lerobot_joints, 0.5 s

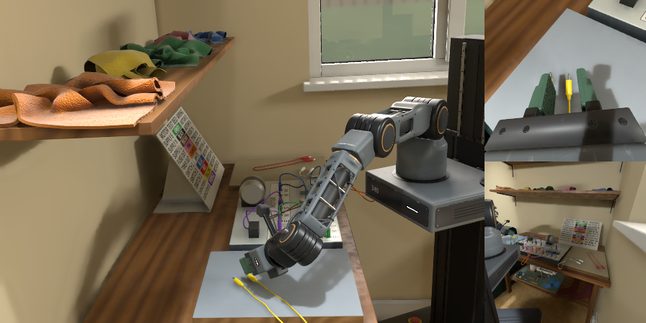R joints -29 78 45 -57 80 -57, 647 150 71, 27 -79 -55, -95 -32 0, 34. Torso joints 498. Base. Camera 1025 1191 676, -32 -90 -31, -93 35 -6
{"j1.pos": -29.1, "j2.pos": 78.4, "j3.pos": 45.0, "j4.pos": -56.6, "j5.pos": 79.9, "j6.pos": -56.6, "grip.pos": 36, "t1.pos": 497.7, "forward.pos": 0.0, "left.pos": 0.0, "turn_left.pos": 0.0}

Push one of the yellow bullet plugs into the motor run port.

{"j1.pos": -29.1, "j2.pos": 80.2, "j3.pos": 43.2, "j4.pos": -56.5, "j5.pos": 80.1, "j6.pos": -56.6, "grip.pos": 36, "t1.pos": 497.6, "forward.pos": 0.0, "left.pos": 0.0, "turn_left.pos": 0.0}
